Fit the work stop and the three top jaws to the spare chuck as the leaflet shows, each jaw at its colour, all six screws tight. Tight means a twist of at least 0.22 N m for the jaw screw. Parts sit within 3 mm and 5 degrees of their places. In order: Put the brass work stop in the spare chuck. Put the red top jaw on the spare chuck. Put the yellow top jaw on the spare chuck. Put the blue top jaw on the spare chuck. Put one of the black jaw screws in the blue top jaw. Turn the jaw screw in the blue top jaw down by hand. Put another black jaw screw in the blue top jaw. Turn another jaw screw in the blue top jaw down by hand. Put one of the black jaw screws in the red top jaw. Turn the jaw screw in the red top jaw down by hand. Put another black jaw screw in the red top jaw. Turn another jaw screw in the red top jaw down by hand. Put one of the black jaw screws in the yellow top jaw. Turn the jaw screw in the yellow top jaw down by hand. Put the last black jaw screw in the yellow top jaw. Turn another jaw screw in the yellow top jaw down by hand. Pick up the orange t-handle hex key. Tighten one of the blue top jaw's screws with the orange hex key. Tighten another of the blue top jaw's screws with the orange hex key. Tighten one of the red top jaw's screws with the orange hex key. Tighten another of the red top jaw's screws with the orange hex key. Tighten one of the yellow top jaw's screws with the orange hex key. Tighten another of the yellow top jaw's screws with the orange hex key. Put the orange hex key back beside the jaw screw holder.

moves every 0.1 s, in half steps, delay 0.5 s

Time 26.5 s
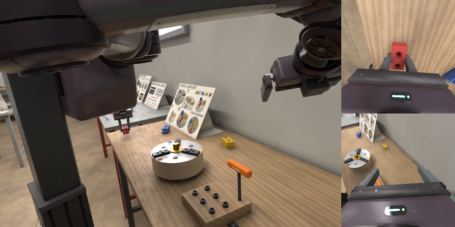C515 R565529367521555581598488483110e473491295 L417605562500600500594500533036e368506516

L499494496500502500500
L503496495500514500500
L511494494500528500500
L524494486496544501500
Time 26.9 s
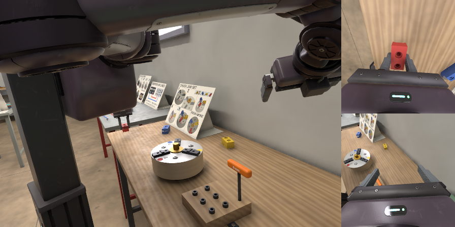C515 R565529367521555581598488483110e473491295 L417602562500600500594500534036e368504516

L537492478494556499500
L546490472494562499500
L549488468494564499500
L553486465495564497500
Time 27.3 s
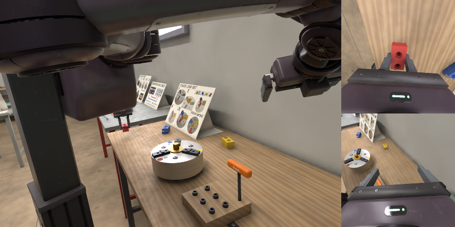C515 R565529367521555581598488483110e473491295 L418602562500600500596500529036e368504516

L554484461495564495500
L556482458495564495500e528502512
L554480459497564494500e529494514
L556478456497564492500e527488514
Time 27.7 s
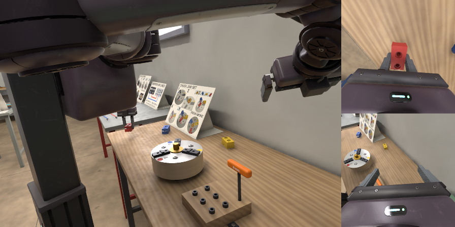C515 R565529367521555581598488483110e473491295 L427601557499600495599500484036e372507518

L553476453497564492500e525482514
L551474451499564492500e527482514
L550474449501564492500e526486512
L548476449501564492500e526482512
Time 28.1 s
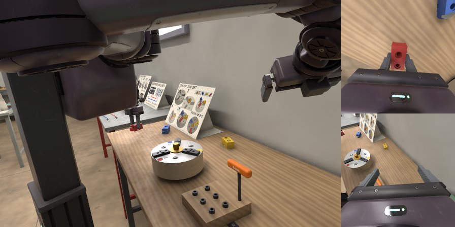C515 R565529367521555581598488483110e473491295 L439599549499600492579496439036e377509520

L548474447501564492500e526478512
L546472446503564491500e530480511
L543472442503564491500e528482510
L541472441503562491500e530482509
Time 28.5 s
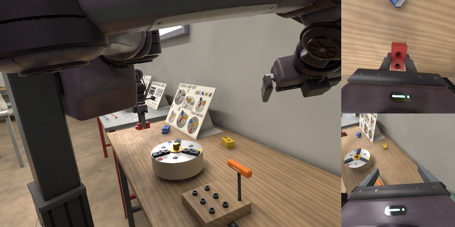C515 R565529367521555581598488483110e473491295 L450595539501600491540491409036e383506523

L539472439505562491500e532478509
L536472437505564491500e536478508
L534472434505564493500e538474508
L531472432507564493500e548474506
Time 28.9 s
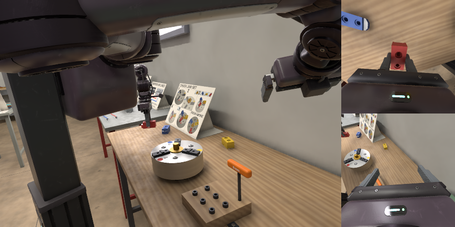C515 R565529367521555581598488483110e473491295 L460590528502600491497492400036e389502525

L531474432509564492500e547480504
L527476429507562495500e553474503
L523476427508562497500e557472501
Re502500500 L520476426508564497500e564468498
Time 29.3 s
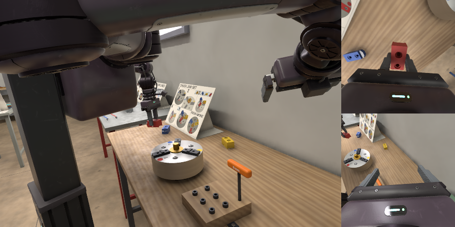C515 R565529367521555581598488483110e473491295 L469585515505600493450496413036e395497527

L518478422508564497500e571466490
L515482420508564499500e575468488
L513484419508564499500e584460478
L509488417508564501500e587464472
